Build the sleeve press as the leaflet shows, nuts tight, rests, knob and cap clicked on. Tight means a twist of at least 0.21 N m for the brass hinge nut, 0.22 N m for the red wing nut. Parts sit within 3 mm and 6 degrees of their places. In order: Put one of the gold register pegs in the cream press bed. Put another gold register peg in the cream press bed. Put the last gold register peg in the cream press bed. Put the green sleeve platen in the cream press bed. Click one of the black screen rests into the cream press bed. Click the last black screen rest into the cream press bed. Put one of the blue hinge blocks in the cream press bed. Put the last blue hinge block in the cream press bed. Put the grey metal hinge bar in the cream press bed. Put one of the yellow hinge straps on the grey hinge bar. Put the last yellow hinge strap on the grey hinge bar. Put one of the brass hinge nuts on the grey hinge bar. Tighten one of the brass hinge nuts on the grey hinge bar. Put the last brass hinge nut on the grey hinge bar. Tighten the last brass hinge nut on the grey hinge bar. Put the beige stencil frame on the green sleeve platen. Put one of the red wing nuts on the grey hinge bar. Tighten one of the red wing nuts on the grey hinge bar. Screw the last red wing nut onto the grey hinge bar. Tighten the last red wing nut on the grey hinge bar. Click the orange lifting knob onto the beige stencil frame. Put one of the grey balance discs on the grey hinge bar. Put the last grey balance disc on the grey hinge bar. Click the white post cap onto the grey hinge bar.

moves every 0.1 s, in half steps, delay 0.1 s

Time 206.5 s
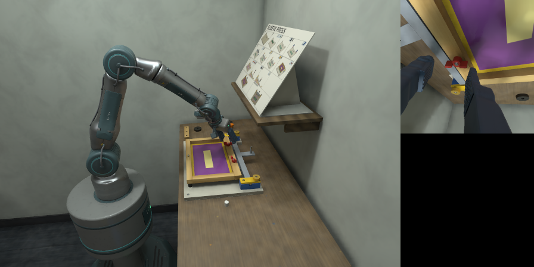C528 R523647508527587542415500553054e428539464

R493500500500478500500
R493504500500462500500
R496508497502454499500
R501510497502458499500
R502512499500470500500
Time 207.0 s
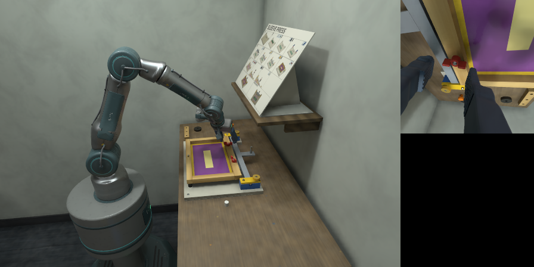C528 R522649508516587547405501532054e433541464

R501518506
R502520510500496500500
R502516510
R503506504500500500475
hold
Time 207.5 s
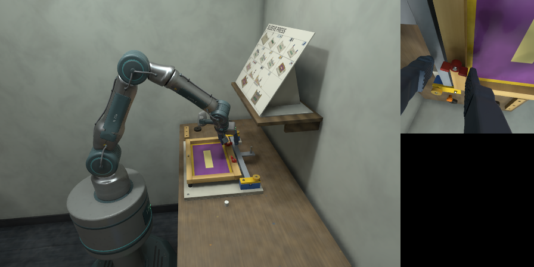C528 R523653510509587549402500518054e439544464

hold
hold
hold
hold
R498498500500504500500
R501498504500528500500
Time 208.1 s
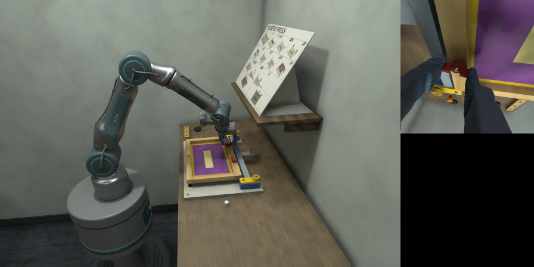C528 R524654510509587549402500518040e439544464

R505498505500554500500
R508498506500562500500
R508498503500558500500
R507498501500552500500
R507498500500548500500
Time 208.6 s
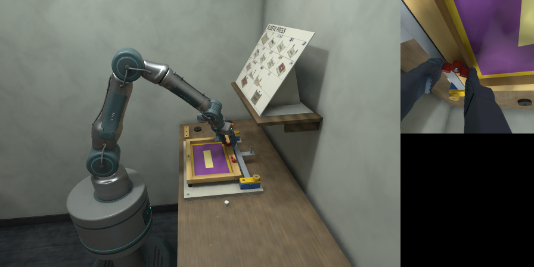C528 R525654511528587542416500555040e433541466

R507498499500546500500
R507498499500546500500
R507498498500544500500
R507498498498542499500
R504498498498528499500
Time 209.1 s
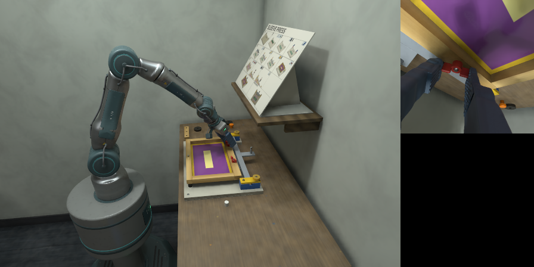C528 R528654512542587526447500585040e429540470

hold
hold
hold
R499498497500502500511
R498498499500500500500
hold
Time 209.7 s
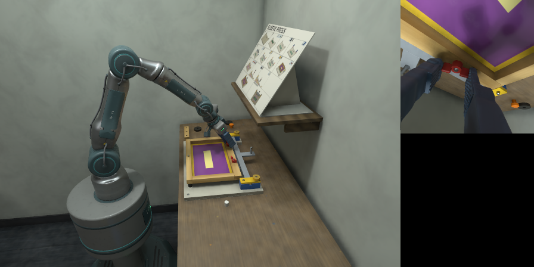C528 R528654512544587523454500589041e428540470

R497494501
R488480496
R480464494
R482462504500494500500
R492470525498488499487
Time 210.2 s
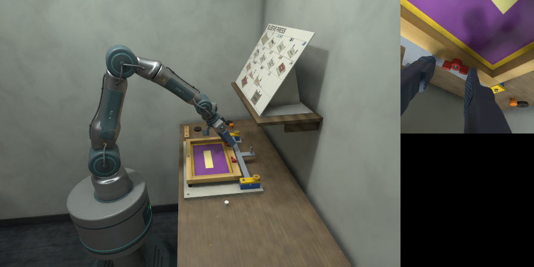C528 R527650511544587523454500589051e425538469

R503482561498480499500
R512488596500474500500
R516498621499470502500
R520504629500468500500
R519512630501468498500
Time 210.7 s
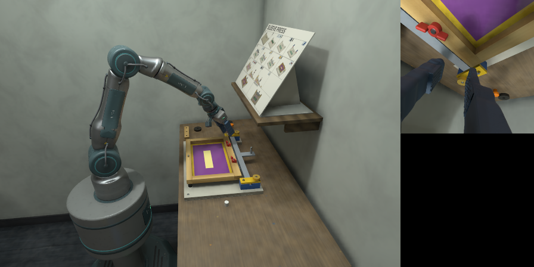C528 R528646529539587529439502579038e429541475

R518516629503468500500
R518524629503466500500
R519528626504466499500
R518534623504468499500
R517536615504472500500
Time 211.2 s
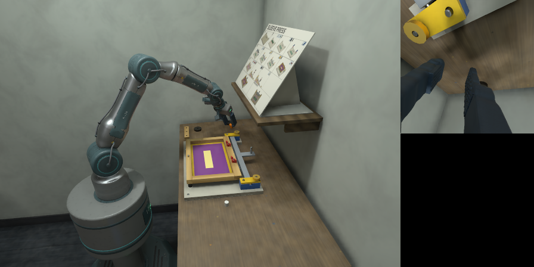C528 R533652563529587539419501558038e443552490

R515532593504478500500
R513524566504486500500
R507510535504492498500
hold
hold
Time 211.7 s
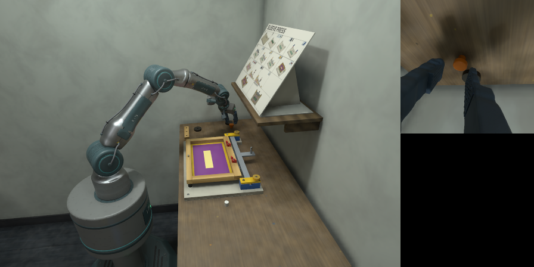C528 R536660584522587545410500544038e452565502

hold
R504516505
R509532514501502502500
R510538517
R507526514
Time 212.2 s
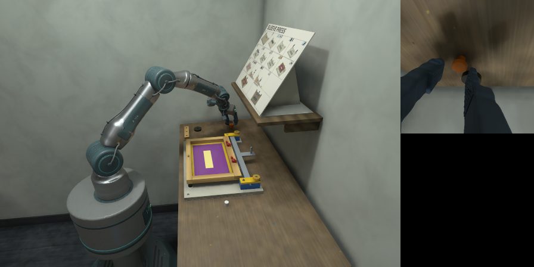C528 R537663586522587545410500544038e454568503

R504514507
R503504501
hold
R501498497
hold
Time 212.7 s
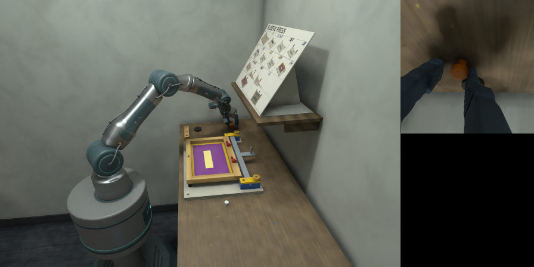C528 R539668588522586545410500544038e456571505

R499496498500500500476
hold
hold
hold
hold
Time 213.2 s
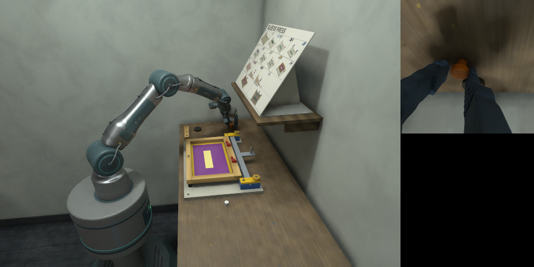C528 R539668588522587545410500544026e456571505

hold
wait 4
R496496497
hold
hold
hold
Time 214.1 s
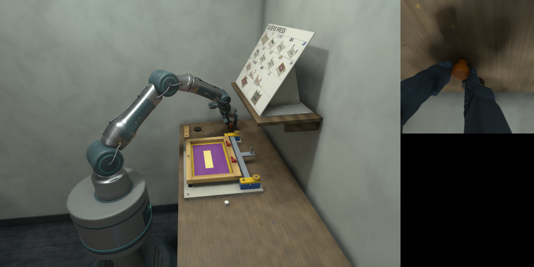C528 R539668588522587545410500544025e456571505

R498484496502498499500
R493470490502496499500
R480462470500492500500
R466462446498486501500
R449460422501480502500
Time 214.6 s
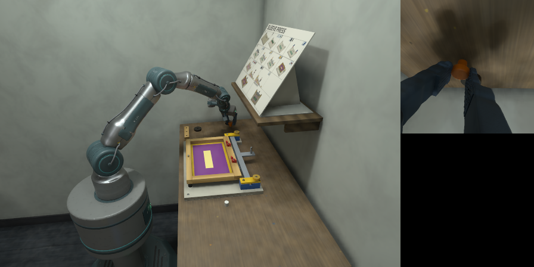C528 R535662583520586547408500539025e453565501

R439460407501476502500
R433464398499474503500
R433468397499474503500
R432470396499476503500
R432472394498476501500
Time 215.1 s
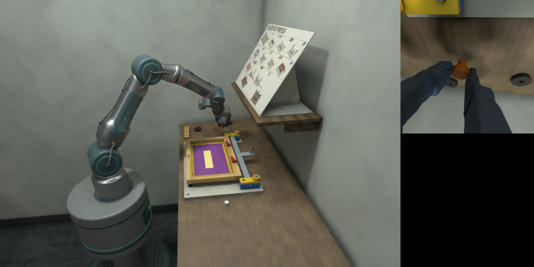C528 R520653557509586550402499518025e442549484

R430474395498476500500
R431478394498476502500
R431480393498478502500
R430484392498476502500
R430486392498476502500
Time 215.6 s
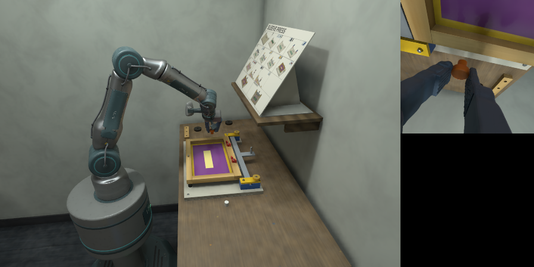C528 R502648530499586551400500498025e428540470

R431488393498478502500
R430490392498478502500
R430492390498478502500
R432496391498478502500
R434498392496478501500
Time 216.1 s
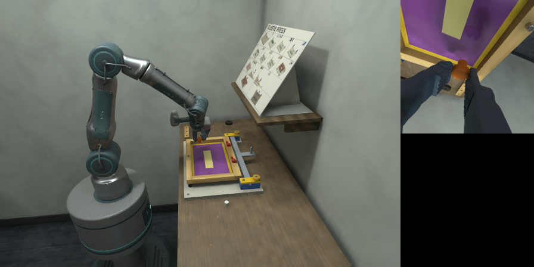C528 R485646503489586550402500479025e415535460

R439500406496480501500
R451500422498484502500
R469508451498490501500
R484516475498494501500
R494514492
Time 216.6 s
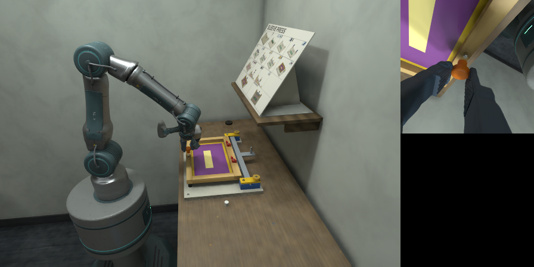C528 R475648486483586547405499468025e410534456

hold
hold
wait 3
R500498500
hold
R500498502
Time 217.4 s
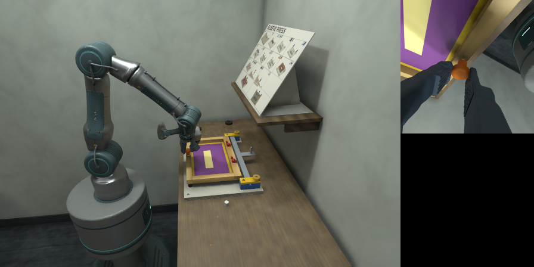C528 R475649486483587547405499467025e411534456

hold
hold
R498500500
R498502501
R498504501
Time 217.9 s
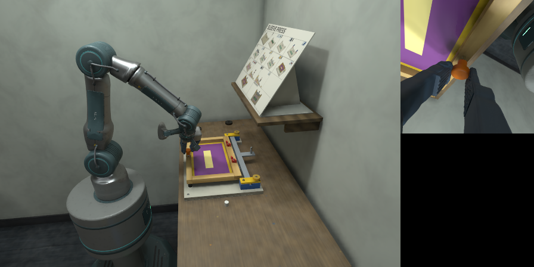C528 R475649486483587547405499467025e411534456

R498506501
R498508501
R498510501
R498510500
R498510500
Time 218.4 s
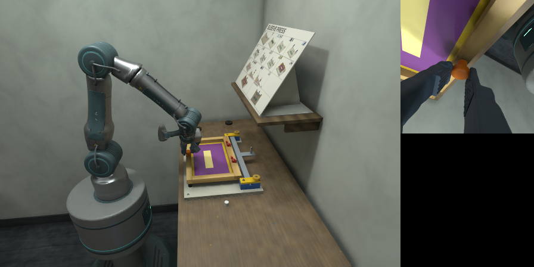C528 R475651487483587547406499467025e413534457

R498506500
hold
R498498499
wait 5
R498506501
R498514501
R498520501
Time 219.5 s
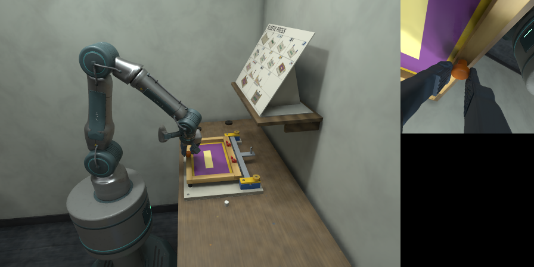C528 R475652486483587547405499467025e414534456

R498524501
R498526501
R498528501
hold
hold
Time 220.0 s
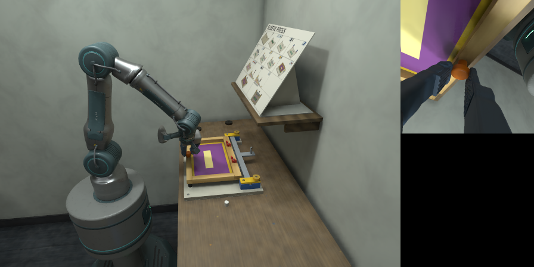C528 R475653486484587547405500467025e414534456

R497520501
R497512501
R497506501
R497500501
hold
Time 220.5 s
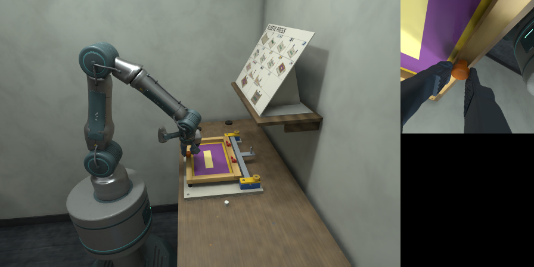C528 R475653486483587547405499467025e414535456

R498498501
R498498499499500502500
hold
R498498499499500502514
hold
R498500499500500500500
hold
R497496497
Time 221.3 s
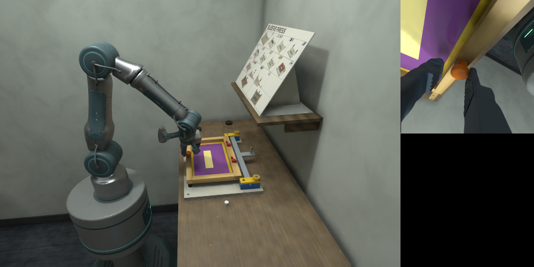C528 R475653486483587547405499467039e414534456

R499482489
R502466484
R504462493500498500500
R505468512501494502519
R505476549503490505500
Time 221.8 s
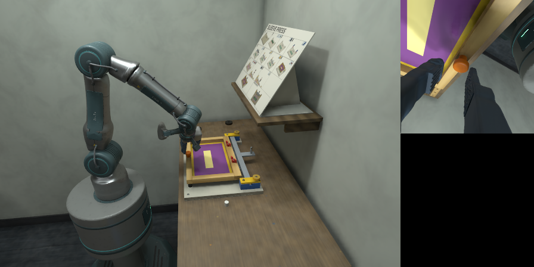C528 R476646485482586547406499466039e411534456

R506484585504488507500
R507494611504486507500
R508504620503486507500
R508510625503488505500
R509516624503490504500
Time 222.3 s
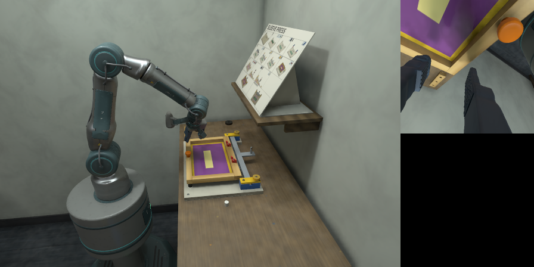C528 R478645509472585545411494456058e418536462

R510520624504490504500
R510524623504490504500
R508524622504492502500
R510526620504492502500
R511528620504494502500
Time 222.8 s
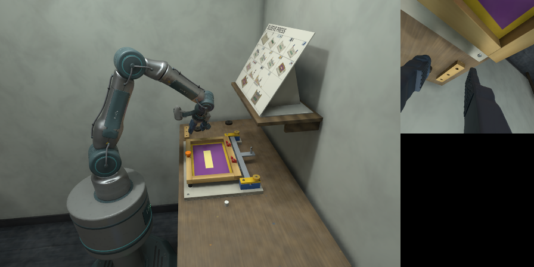C528 R480651541465583543415491448058e432542475

R512530622504496500500
R511530620504498500500
R508528612504498500500
R509524590
R505518566
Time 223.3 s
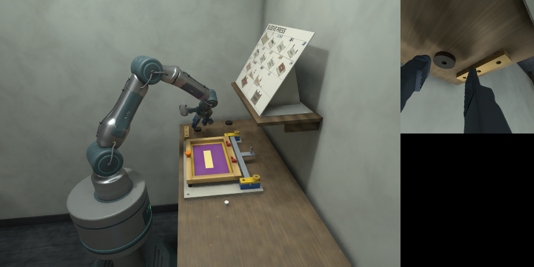C528 R483660573462582543418491444058e444555496

R504508534
hold
hold
R498498498
R496500500
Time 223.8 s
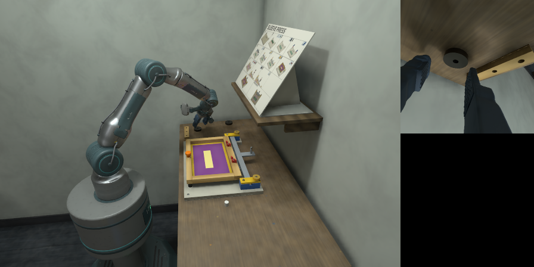C528 R484661577462582544417492444058e445557498

R490514506
R484528513
R483532517
R486526513
R492516508
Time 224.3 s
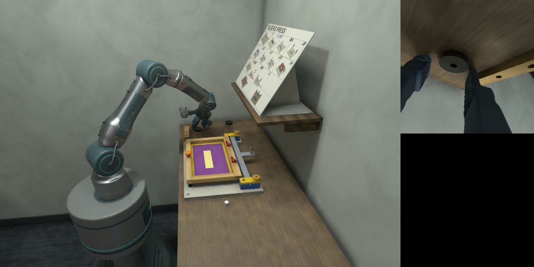C528 R481667580462582544417492444058e445559501

R498506504
hold
hold
R498496498500500500483
hold
hold
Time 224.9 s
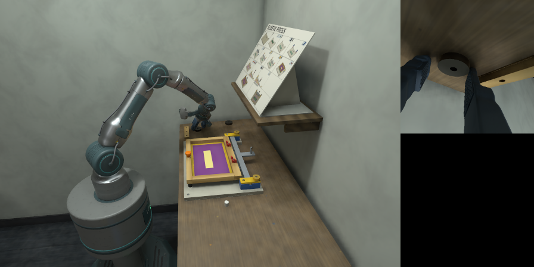C528 R481669581462582544417492444058e446560502

hold
hold
hold
R498498500500500500492
R498496498
R500484496
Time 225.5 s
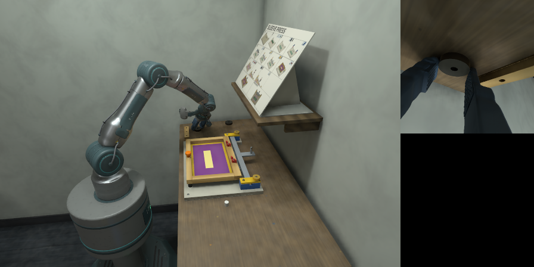C528 R481669581462582544417491444046e446560502

R506472490500506500500
R522462471502518498500
R542460447502528500500
R562458425502538500500
R573460412500546500500
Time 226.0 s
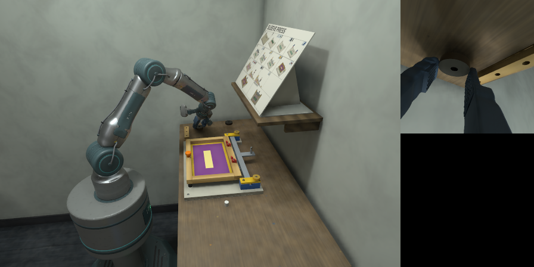C528 R485663576467581548412492454046e444556496

R575462407500550500500
R576464404500550500500
R578464404499550498500
R581466403497550499500
R581468404497552500500
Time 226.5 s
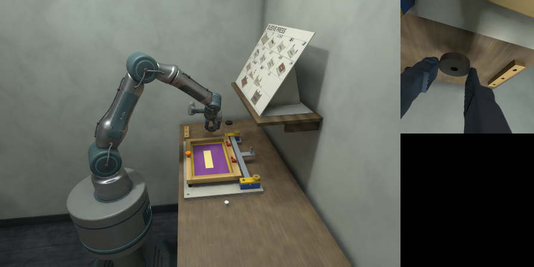C528 R507653550493581558400491499046e440546477

R580470403499552498500
R581472401499552499500
R584474400498552499500
R585478403498552499500
R583480401498552499500
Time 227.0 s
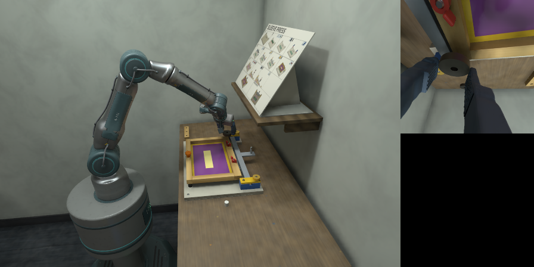C528 R527647528516581556409491540046e438544469

R585482401500552500500
R583486403501552498500
R574492413498546498500
R560498426498538498500
R539506455498524498500
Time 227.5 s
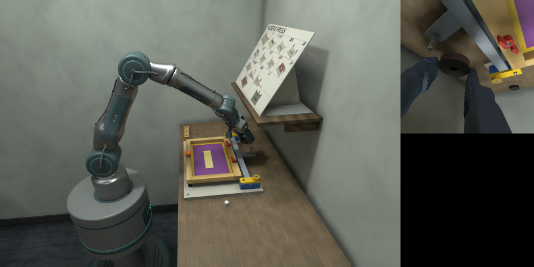C528 R549643501540581542438490578046e441545462

R519512477
R504510496500502500500
hold
R498498500500500500500
R498496500
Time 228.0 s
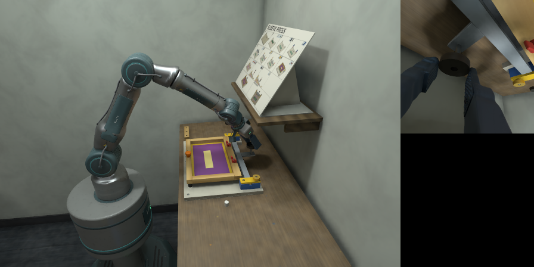C528 R554646497543581539444491582046e443546462

hold
R498498500
R498502500
R498506500
R498508500
R498508500
